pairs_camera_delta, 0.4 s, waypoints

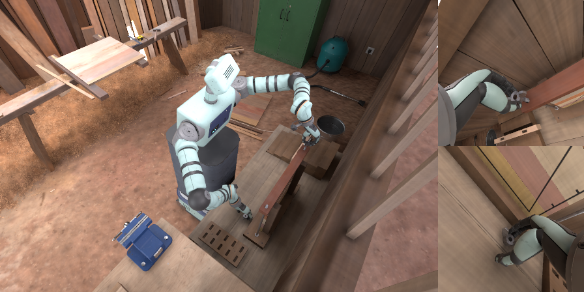R 137 380 1335, 0 64 77, 85 41 -34, 50, tips 13 9 105, 18 71 105, 4 71 105. L 422 -17 1146, -8 59 81, -92 -35 17, 17, tips 12 -24 105, 18 -55 106, 5 -52 106. Base. Camera 1286, 0 -64 -77

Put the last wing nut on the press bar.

R: position x=+0 y=-1 z=+0 rotation rx=-0.2 ry=+0.1 rz=+0.6 grip=-11 thumb thumb_x=+0 thumb_y=+5 thumb_z=+0 index index_x=+0 index_y=-5 index_z=+0 middle middle_x=+0 middle_y=-5 middle_z=+1 | L: position x=+0 y=+0 z=-1 rotation rx=+0.3 ry=+0.6 rz=+0.5 grip=-15 thumb thumb_x=+0 thumb_y=-8 thumb_z=-2 index index_x=+0 index_y=+3 index_z=-1 middle middle_x=+0 middle_y=+6 middle_z=-2 | base forward=+0 left=+0 turn_left=+0.0
